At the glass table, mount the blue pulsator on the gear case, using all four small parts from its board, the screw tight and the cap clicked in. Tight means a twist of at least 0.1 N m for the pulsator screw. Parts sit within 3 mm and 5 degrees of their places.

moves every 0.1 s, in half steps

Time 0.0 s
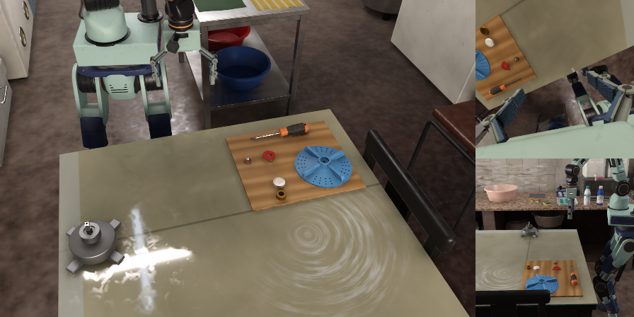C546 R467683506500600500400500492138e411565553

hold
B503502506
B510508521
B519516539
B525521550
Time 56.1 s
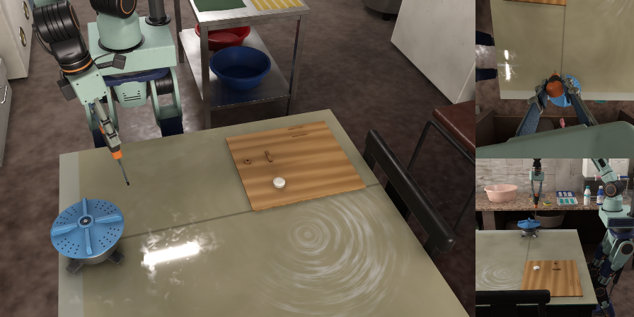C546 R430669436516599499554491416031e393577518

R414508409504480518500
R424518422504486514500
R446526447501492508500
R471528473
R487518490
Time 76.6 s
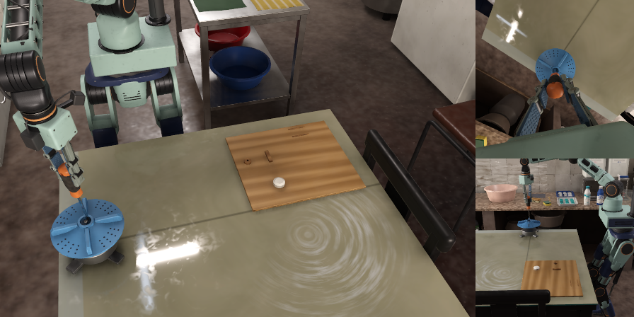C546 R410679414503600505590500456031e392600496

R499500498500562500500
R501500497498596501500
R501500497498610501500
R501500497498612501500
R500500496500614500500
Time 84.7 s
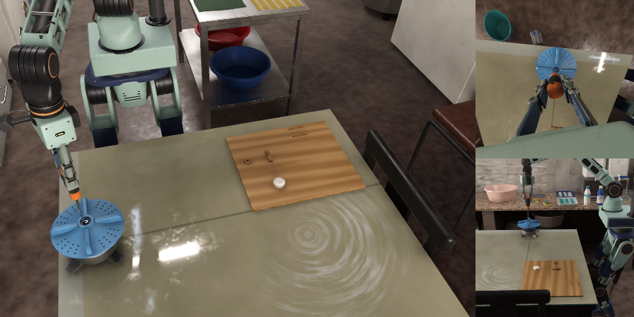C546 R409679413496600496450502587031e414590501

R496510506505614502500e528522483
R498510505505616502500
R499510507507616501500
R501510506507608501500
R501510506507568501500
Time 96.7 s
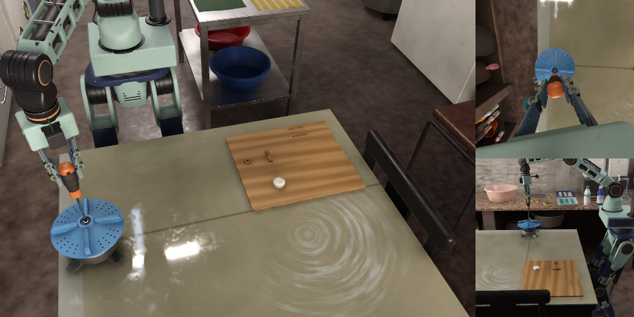C546 R409678414498600505583499555031e422598496

hold
hold
R501502497
R501492497499494503500
R499488498498454501500
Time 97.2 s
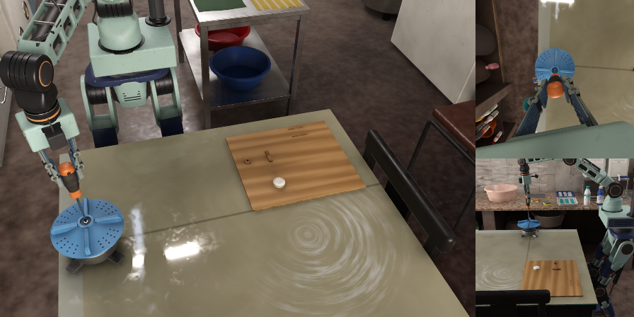C546 R409678413497600506580499560031e422598496

R497490499498412501500
R498496501500392500500
R501500497500390500500
R499500498499390498500
R498500501499390498500
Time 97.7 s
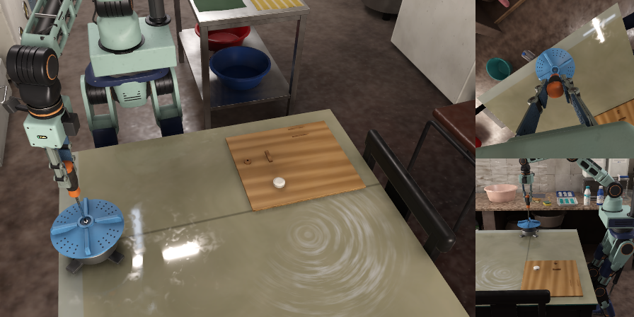C546 R409677413494600500492499600031e419594499

R500498500499388498500
R501498497498396501500
R499498498500434500500
R500500500
hold
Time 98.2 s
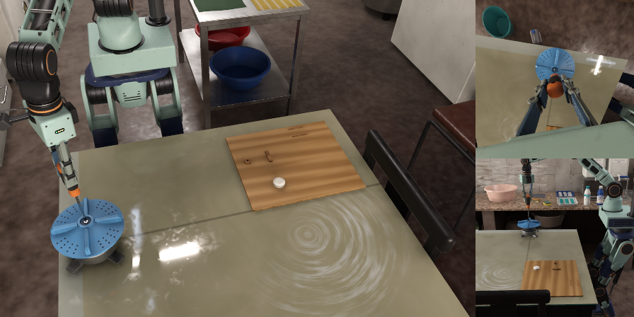C546 R409677413495600497437499577031e415591501

R500500500500500500500
hold
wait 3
R501512502
R501522502
R500518500500510500500
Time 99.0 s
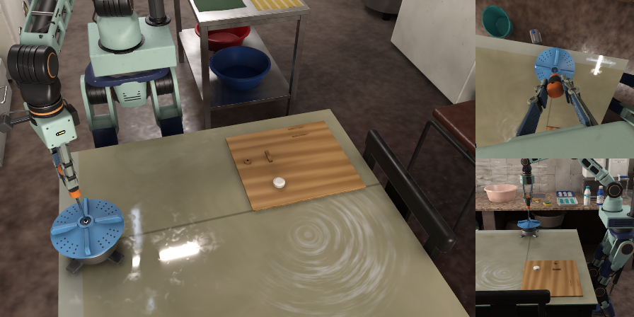C546 R408678413495600497437499577031e415591501

R502512499500526500500
R502514499500562500500
R502514499500598500500
R502514499500614500500
R502514499501614502500
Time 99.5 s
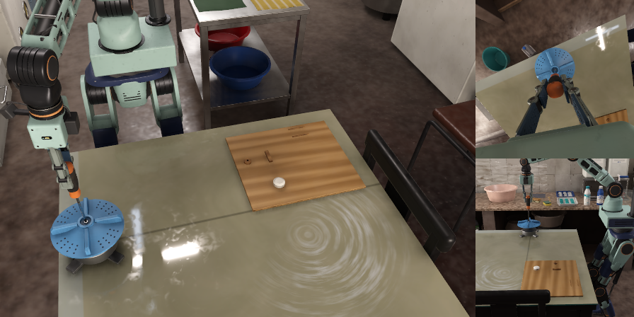C546 R408678413495600501498499600031e419594499

R502514499501586502500
R502514499500552500500
R500514500500524500500
hold
hold
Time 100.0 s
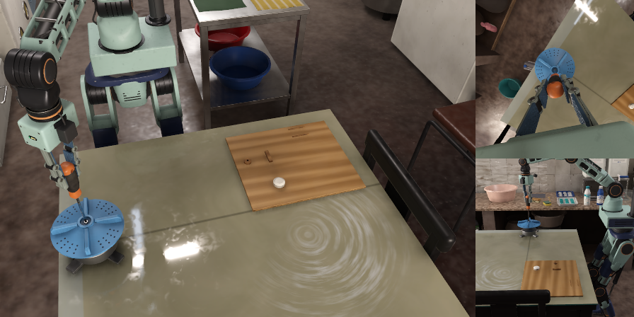C546 R409678413495600503541499591031e421596497

R502500499500502500500
R501490497500494500500
R499488498498454501500
R500492500498412501500
R500498500500392500500
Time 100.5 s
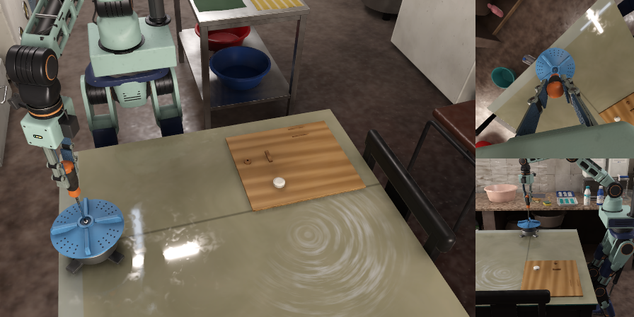C546 R409677413494600502519500598031e420594499

R499498498500390500500
R499498498500388500500
R499498498498390501500
R499500498499390498500
R502498499500398500500
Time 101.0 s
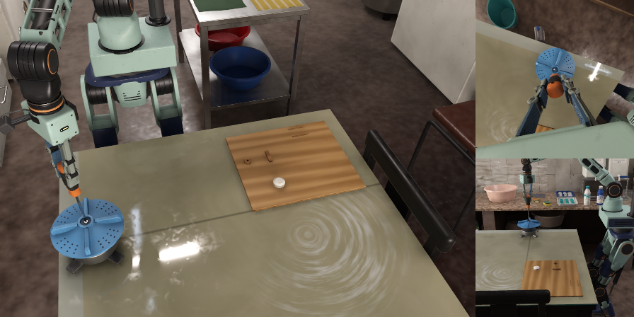C546 R409677413496600496419499558031e413590502

R500498500500436500500
R501500502500476500500
hold
hold
hold
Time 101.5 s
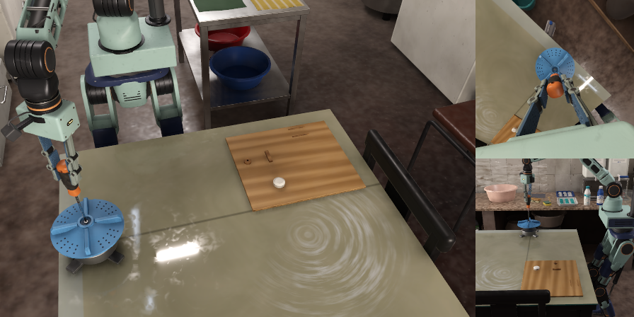C546 R409677413498600495405499532031e411589502

R501512497
R501522497500502500500
R500518500500510500500
R500510500500522500500
R500510500500550500500
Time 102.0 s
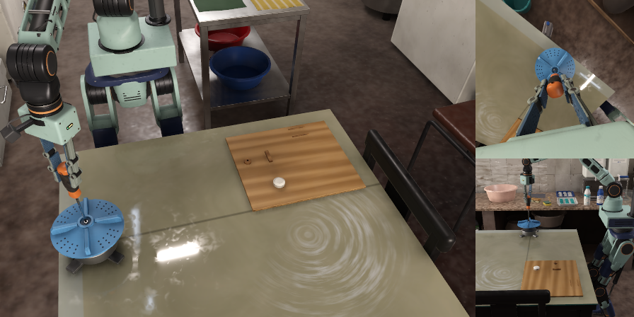C546 R409679413497600495410499544031e412590502

R500510500500576500500
R503512501500586500500
R502512499500584500500
R502512499500566500500
R502512499500546500500
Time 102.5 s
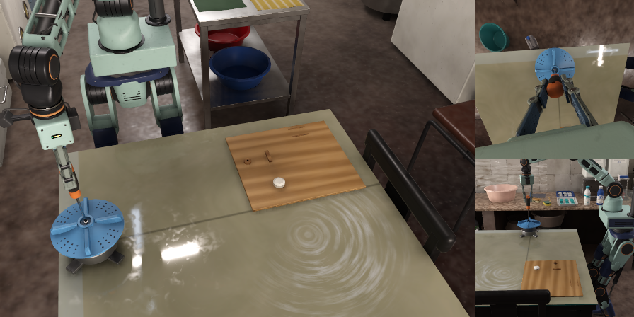C546 R409678413494600498459499591031e417592500

R500512500500524500500
R502512499500508500500
hold
hold
R500500500
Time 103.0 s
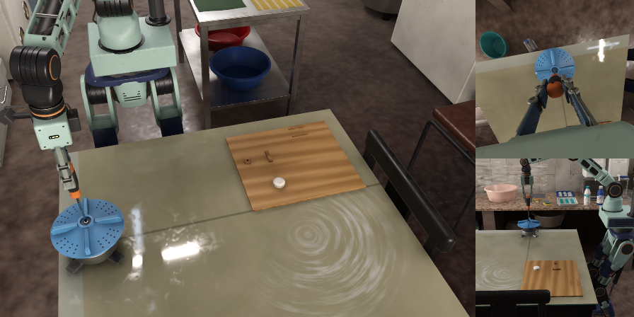C546 R409678413494600499465499594031e418593500

R499490498499494498500
R499486498499454498500
R502490499497412499500
R502498499498394501500
R500500500500390500500
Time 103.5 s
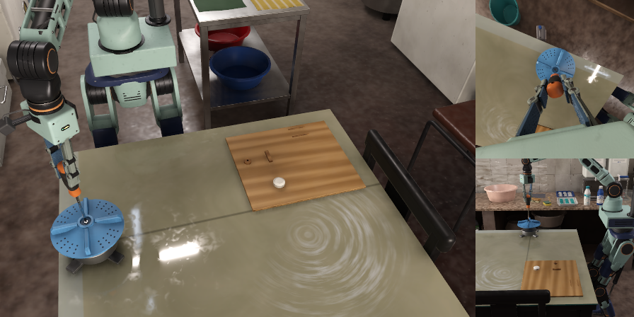C546 R409677412496600495415500553031e414590502

R499498498500390500500
R499500498500390500500
R502498499500388500500
R502498499500396500500
R500500500500436500500
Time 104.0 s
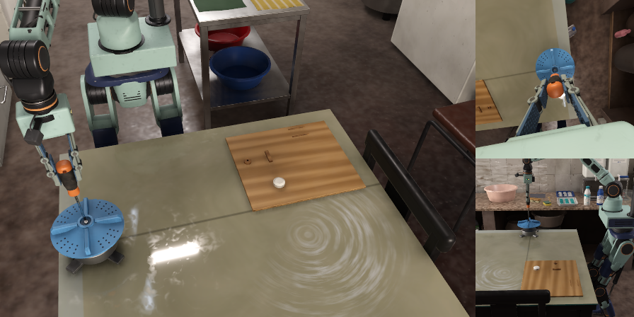C546 R409677412502600495409499460031e406589502

R500502500500478500500
hold
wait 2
R501500502
R503502503
R503510501500498500500
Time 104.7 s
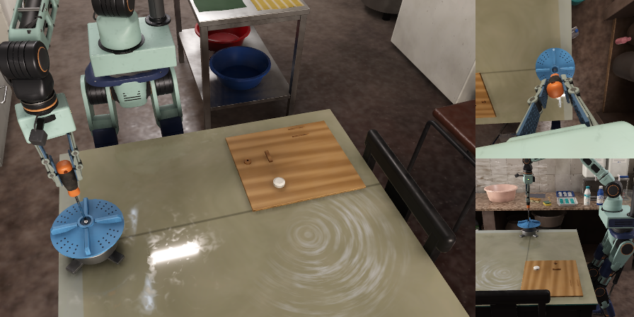C546 R409677412502600495410499456031e406589502

R500518500500500500500
R500516500500510500500
R501510502500526500500e498498501
R500510500502562499500
R498510501501598497500
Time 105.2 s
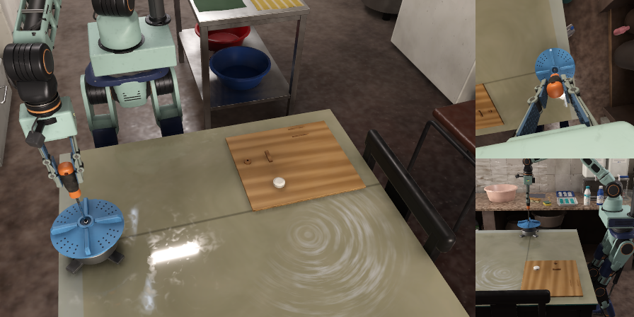C546 R409679413500600494403499477031e407589502

R498510501502616499500
R501510502502614499500
R503510501502586499500
R503510501500552500500
R503510501500526500500
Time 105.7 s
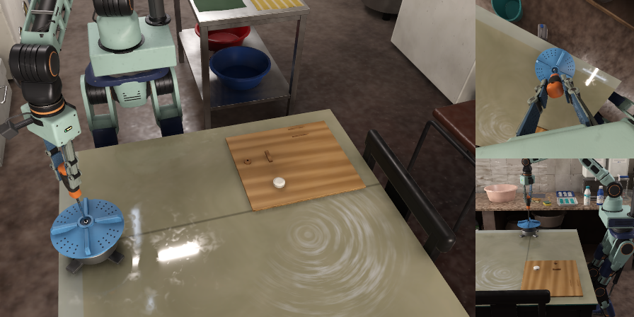C546 R409679413495600495419499558031e414590502

hold
R500510500501502497500
hold
hold
R502510499
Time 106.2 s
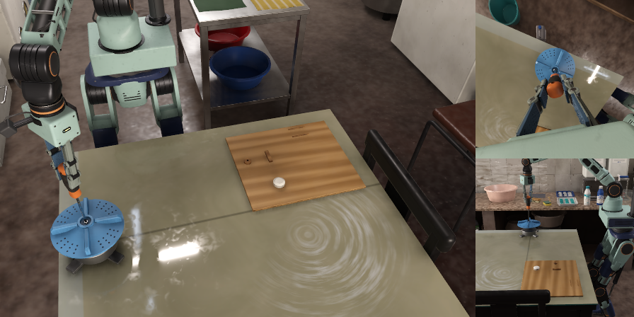C546 R409679413495600495421499561031e414590502

R502510499502504499500
R502510499501526497500
R501510502501550497500
R503510501500570500500
R503510501500580500500
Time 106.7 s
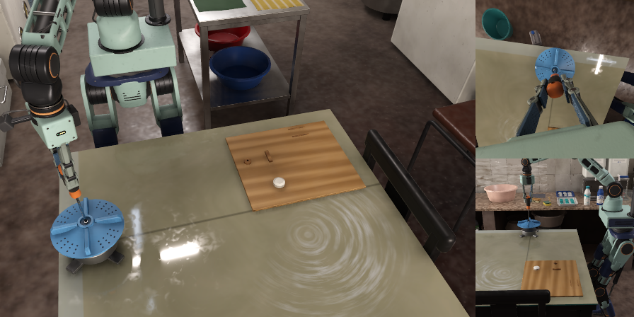C546 R409679413494600497445499583031e416591501

R503510501502584499500
R502510499501584497500
R503510501499566498500
R503510501500546500500
R502510499500524500500
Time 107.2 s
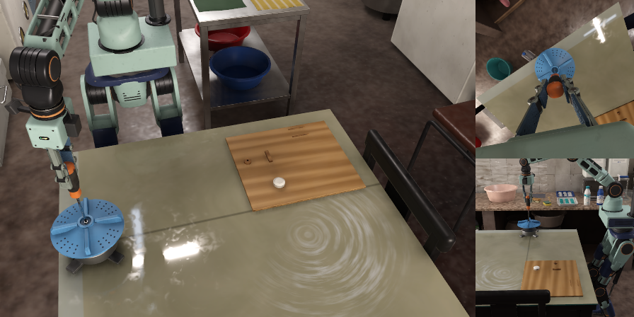C546 R409679413494600501503500600031e420594499

hold
hold
R502510499499526498500
R502508499499552498500
R502508499502570499500
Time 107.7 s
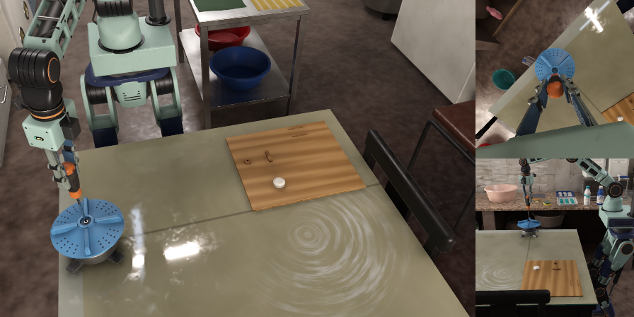C546 R409678413494600502528500596031e421595498

R503508501502580499500
R503508501500584500500
R503510501500584500500
R504510500500584500500
R504510500502582499500
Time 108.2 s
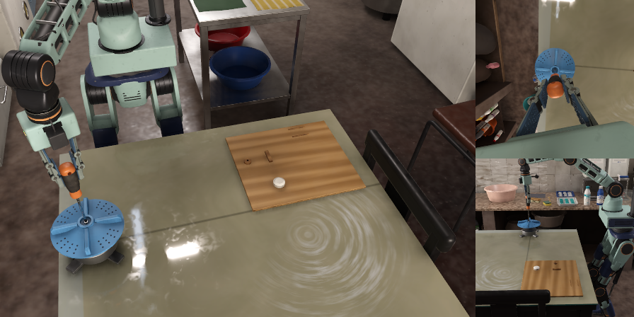C546 R409678414497600505586500550031e423598496

R504510498502566499500
R502510499502544499500
R503510501500524500500
hold
hold
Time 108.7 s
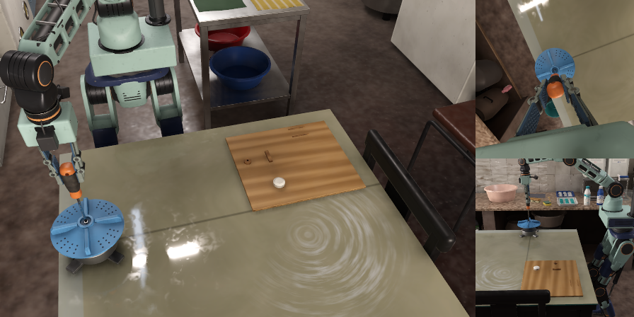C546 R410678414499600505599500517031e425599496

hold
R499502498
R500496500
R500490500
R500486500499498498500
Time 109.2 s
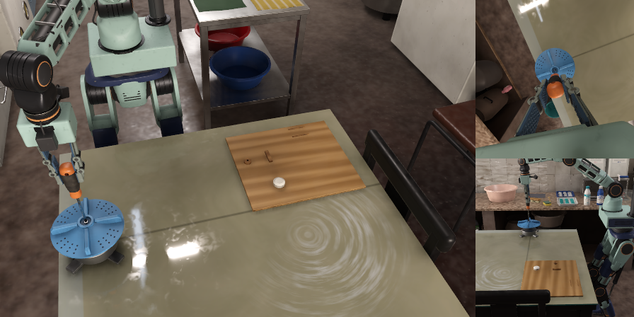C546 R410678413499600506599500517031e424599496

R500490500499486498500
R498498501500466500500
R498500501500430500500
R497498499500398500500
R497498499498384501500
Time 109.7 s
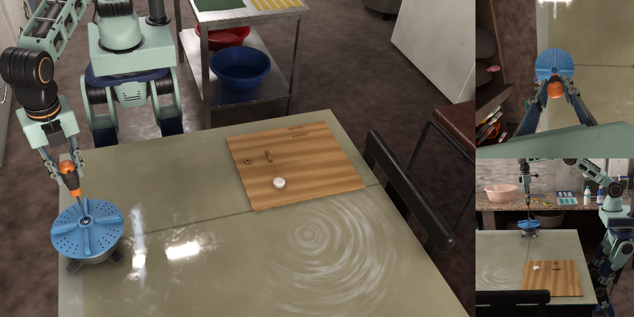C546 R409677413497600505578499562031e423597496

R499500498498382501500
R499500498500380500500
R497500499500382500500
R499498498500382500500
R499498498500380500500
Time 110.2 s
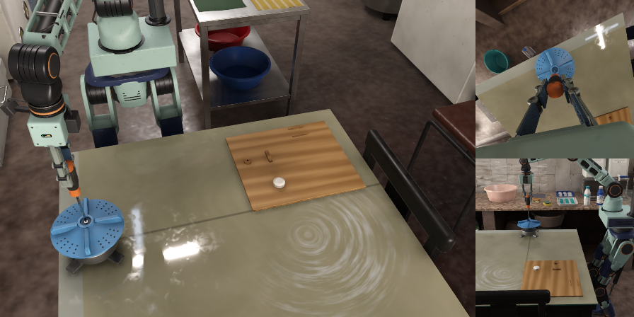C546 R409677413494600499479499598031e419592500

R501500497499380498500
R499500498499382498500
R499498498500382500500
R501498497498382501500
R504500498500380500500
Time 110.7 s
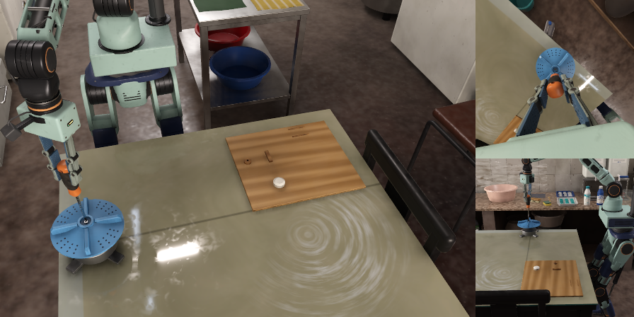C546 R409677412498600494403499524031e411589502

R503498501500382500500
R502498499500382500500
R503500501499380498500
R503500501499380498500
R501500502498380501500
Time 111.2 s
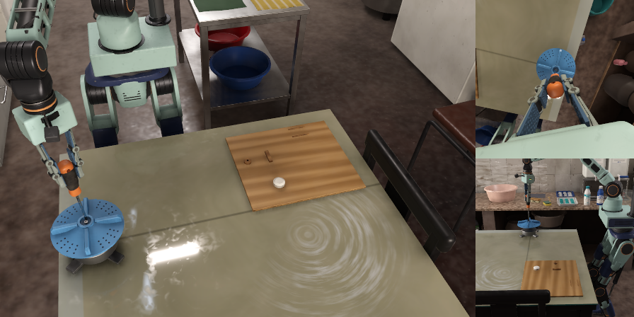C546 R410677413504600496436500423031e402590501

R501498502498382501500
R501500502500382500500
R501500502500382500500
R499500503500382500500
R499500503497382499500
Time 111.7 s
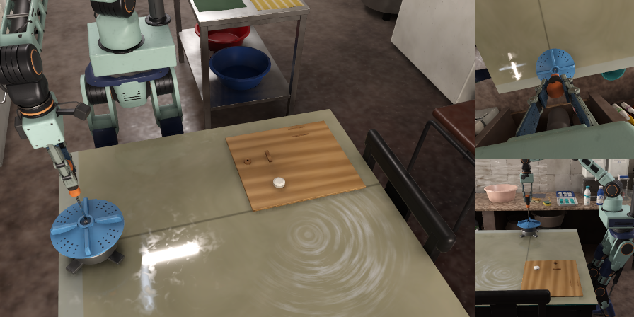C546 R410677413505600502541500409031e397595498

R498500501497386499500
R499500503500410500500
R500500500500442500500
R500500500500472500500
R500498500500490500500
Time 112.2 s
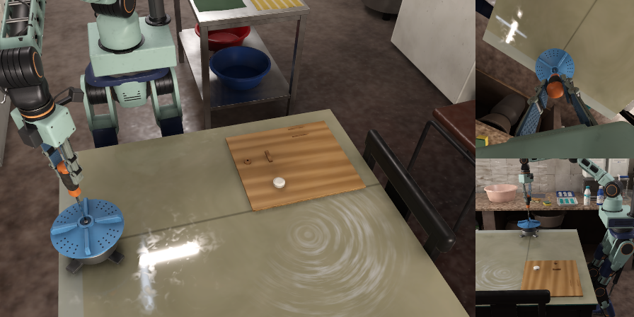C546 R410677413503600505590499457031e395598496

hold
hold
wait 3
R498502501
R497504499
R497510499
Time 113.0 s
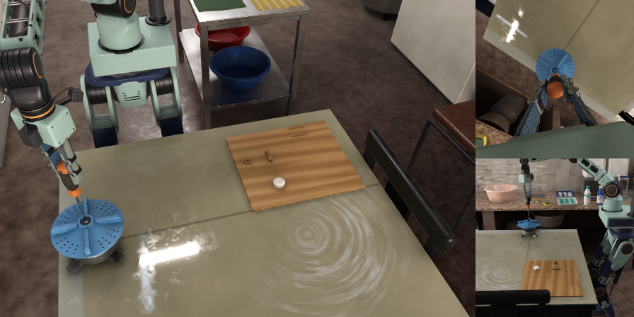C546 R410677413503600505591499458031e395599496

R500518500500502500500
R500514500500510500500
R500508500500524500500
R502508499500558500500
R502508499501590502500e503488507
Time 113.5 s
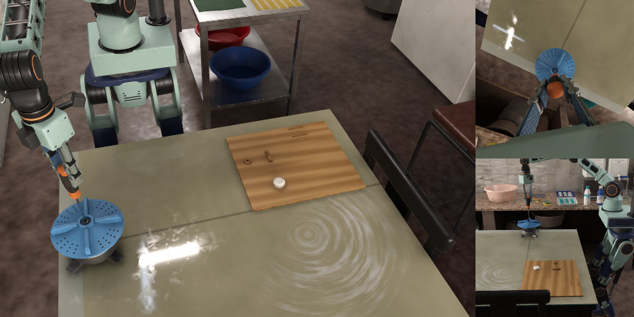C546 R410679413505600504579499439031e395598497

R501508497501606502500
R500508496502610499500
R498508496502612499500
R501508497501610502500
R501508497501610502500
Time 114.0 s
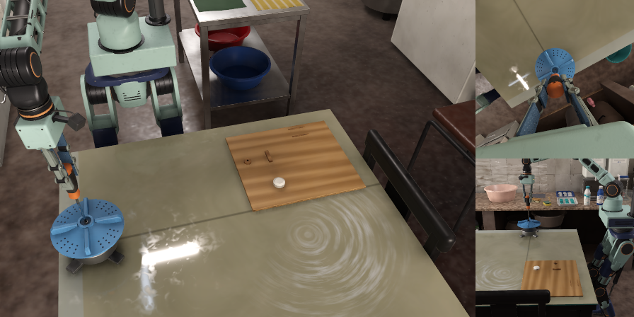C546 R410679413506600499490499401031e398593499

R501508497500608500500
R499508498502612499500
R499508498500612500500
R499508498500610500500
R499508498500610500500
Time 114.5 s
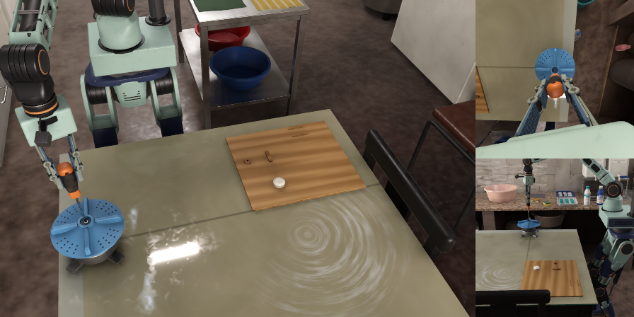C546 R409679413502600494410499457031e405589502

R499508498502610499500
R500508500500610500500
R500508500500608500500
R500508500500610500500
R500508500500610500500
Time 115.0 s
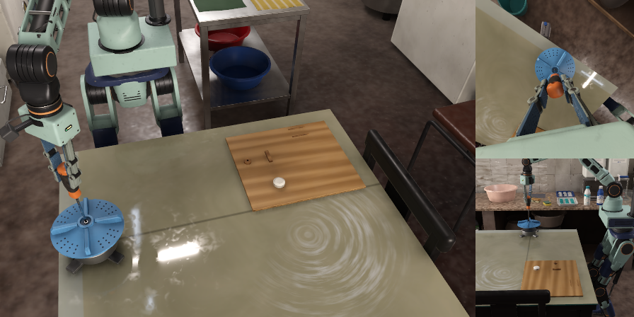C546 R408679413496600496417499555031e414590501

R501510502500610500500
R501510502500612500500
R503510501500610500500
R503510501501608502500
R503510501500606500500
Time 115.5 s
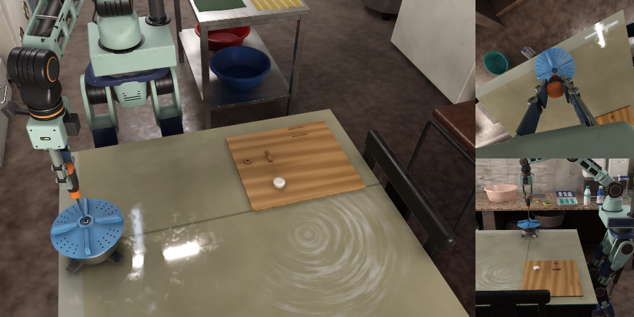C546 R409679413494600501503499600031e420594498

R502510499500590500500
R502510499500564500500
R502510499501534502500
R502510499500512500500
hold
